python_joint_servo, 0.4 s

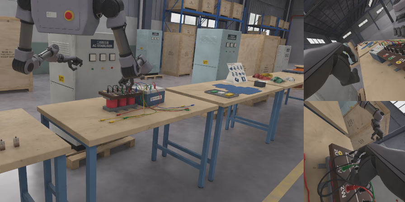R joints 12 14 89 67 -92 -101, 470 -198 181, 27 29 -92, -21 95 24, 11, tips 16 29 108, 23 65 109, 5 44 77, -11 40 68, -27 38 59. L joints -3 13 113 63 -51 -45, 512 172 285, 43 -43 -80, -61 51 -60, 10, tips 15 -29 108, 22 -64 109, 5 -44 75, -11 -40 66, -27 -37 59. Torso joints 710. Base. Camera -1229 -610 552, 96 12 -26, 14 -99 7
right.servo_j([0.202, 0.242, 1.555, 1.171, -1.602, -1.761])
right.gripper.move(0.011)
right.move_thumb(0.016, 0.029, 0.108)
right.move_index(0.023, 0.065, 0.109)
right.move_middle(0.005, 0.044, 0.077)
right.move_ring(-0.011, 0.040, 0.068)
right.move_little(-0.027, 0.038, 0.059)
left.servo_j([-0.045, 0.227, 1.964, 1.093, -0.886, -0.785])
left.gripper.move(0.010)
left.move_thumb(0.015, -0.029, 0.108)
left.move_index(0.022, -0.064, 0.109)
left.move_middle(0.005, -0.044, 0.075)
left.move_ring(-0.011, -0.040, 0.066)
left.move_little(-0.027, -0.037, 0.059)
torso.move(0.710)
base.move(0.000, 0.000, 0.000)

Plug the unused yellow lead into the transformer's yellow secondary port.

right.servo_j([0.159, 0.409, 1.862, 1.331, -1.626, -1.408])
right.move_index(0.022, 0.064, 0.109)
right.move_middle(0.005, 0.044, 0.074)
right.move_ring(-0.011, 0.040, 0.066)
left.servo_j([-0.046, 0.227, 1.964, 1.092, -0.885, -0.786])
left.move_index(0.023, -0.064, 0.109)
left.move_ring(-0.011, -0.040, 0.067)
left.move_little(-0.028, -0.037, 0.059)
